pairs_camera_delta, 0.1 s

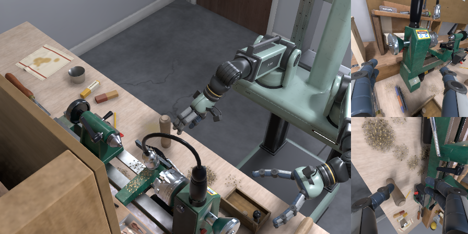R 34 34 1350, -53 69 49, -60 11 -79, 64, tips 0 -41 145, 12 40 146, -12 40 146. L 247 215 1065, -93 37 7, -25 -75 62, 126, tips 0 75 145, 12 -74 147, -12 -74 147. Camera 1222, -1 -67 -74

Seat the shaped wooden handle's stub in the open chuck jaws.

R: position x=-2 y=+0 z=+29 rotation rx=+12.0 ry=-2.8 rz=+4.4 grip=+1 thumb thumb_x=+0 thumb_y=-1 thumb_z=+0 index index_x=+0 index_y=+0 index_z=+0 middle middle_x=+0 middle_y=+0 middle_z=+0 | L: position x=+0 y=+0 z=+0
